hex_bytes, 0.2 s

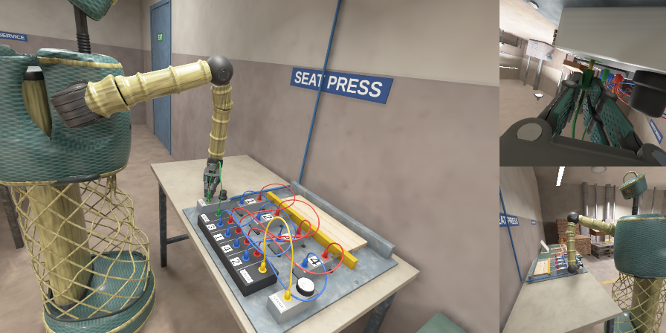R -119 542 981, 3 21 -98, 100 0 3, 14. Base. Camera 649, 5 38 92, 99 -12 0

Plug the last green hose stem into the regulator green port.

83A803805800800800FF7800800800
